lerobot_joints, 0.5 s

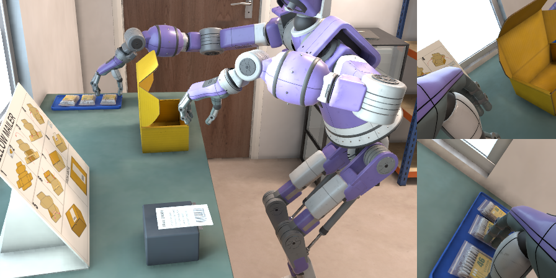R joints 102 33 -57 52 52 -62 19, 735 -291 867, 0 0 -100, 100 -6 0, 65, tips 15 7 125, 21 87 125, 4 87 125, -13 87 121. L joints 71 91 -31 127 89 -49 22, 465 268 994, 11 -22 -97, -93 32 -17, 35, tips 15 -22 124, 21 -71 125, 4 -72 125, -13 -72 122. Torso joints 356. Base. Camera 613 1393 1480, -14 -89 -44, -99 14 2
{"right_j1.pos": 102.0, "right_j2.pos": 32.7, "right_j3.pos": -56.7, "right_j4.pos": 52.4, "right_j5.pos": 52.1, "right_j6.pos": -61.6, "right_j7.pos": 19.2, "right_grip.pos": 68, "right_thumb_x.pos": 15.0, "right_thumb_y.pos": 6.6, "right_thumb_z.pos": 124.8, "right_index_x.pos": 20.8, "right_index_y.pos": 87.0, "right_index_z.pos": 125.5, "right_middle_x.pos": 3.8, "right_middle_y.pos": 87.1, "right_middle_z.pos": 125.3, "right_ring_x.pos": -12.5, "right_ring_y.pos": 87.4, "right_ring_z.pos": 121.2, "left_j1.pos": 70.9, "left_j2.pos": 90.6, "left_j3.pos": -30.6, "left_j4.pos": 126.6, "left_j5.pos": 88.8, "left_j6.pos": -49.1, "left_j7.pos": 22.4, "left_grip.pos": 36, "left_thumb_x.pos": 14.9, "left_thumb_y.pos": -22.2, "left_thumb_z.pos": 124.1, "left_index_x.pos": 20.7, "left_index_y.pos": -71.4, "left_index_z.pos": 125.1, "left_middle_x.pos": 3.8, "left_middle_y.pos": -72.0, "left_middle_z.pos": 125.3, "left_ring_x.pos": -12.9, "left_ring_y.pos": -72.4, "left_ring_z.pos": 121.5, "t1.pos": 356.1, "forward.pos": 0.0, "left.pos": 0.0, "turn_left.pos": 0.0}

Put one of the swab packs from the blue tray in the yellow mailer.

{"right_j1.pos": 101.5, "right_j2.pos": 29.2, "right_j3.pos": -56.5, "right_j4.pos": 45.2, "right_j5.pos": 51.9, "right_j6.pos": -57.4, "right_j7.pos": 16.1, "right_grip.pos": 68, "right_thumb_x.pos": 15.1, "right_thumb_y.pos": 6.6, "right_thumb_z.pos": 124.8, "right_index_x.pos": 20.8, "right_index_y.pos": 87.2, "right_index_z.pos": 125.5, "right_middle_x.pos": 3.8, "right_middle_y.pos": 87.3, "right_middle_z.pos": 125.3, "right_ring_x.pos": -12.5, "right_ring_y.pos": 87.5, "right_ring_z.pos": 121.2, "left_j1.pos": 70.9, "left_j2.pos": 90.6, "left_j3.pos": -30.6, "left_j4.pos": 126.6, "left_j5.pos": 88.8, "left_j6.pos": -49.1, "left_j7.pos": 22.4, "left_grip.pos": 36, "left_thumb_x.pos": 15.0, "left_thumb_y.pos": -22.7, "left_thumb_z.pos": 124.0, "left_index_x.pos": 20.7, "left_index_y.pos": -71.4, "left_index_z.pos": 125.0, "left_middle_x.pos": 3.8, "left_middle_y.pos": -71.6, "left_middle_z.pos": 125.3, "left_ring_x.pos": -12.9, "left_ring_y.pos": -72.4, "left_ring_z.pos": 121.5, "t1.pos": 356.2, "forward.pos": 0.0, "left.pos": 0.0, "turn_left.pos": 0.0}
